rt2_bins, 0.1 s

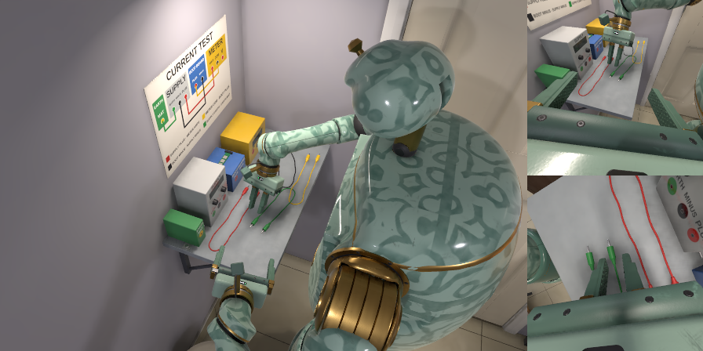R 381 -186 54, 10 42 -90, 97 -23 0, 23. L 296 68 190, 27 -91 -32, -95 -21 -22, 110. Base. Camera 67 514 993, 26 -64 -72, -93 -38 0

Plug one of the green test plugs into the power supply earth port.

0 127 131 124 128 128 130 201 128 128 128 128 128 128 0 128 128 128
